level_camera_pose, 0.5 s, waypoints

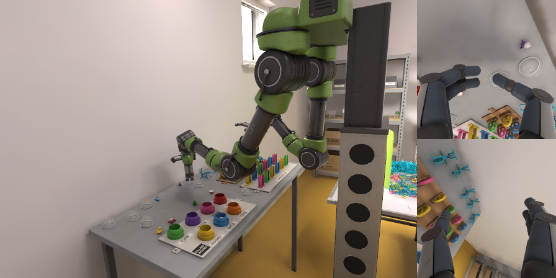R 183 308 1464, -56 43 71, -27 -90 34, 126, tips 0 -75 146, 12 74 147, -12 74 147. L -128 471 1233, 1 100 -1, -16 1 99, 19, tips 0 19 130, 12 -18 131, -12 -18 131. Base. Camera 532, -1 21 98, 100 6 0
R546577616444543571473410534126t500500500i500500500m500500500 L468618558501600499484501599019t500500500i500500500m500500500 B500500500

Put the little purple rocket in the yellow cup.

L454622574500600500478500597019
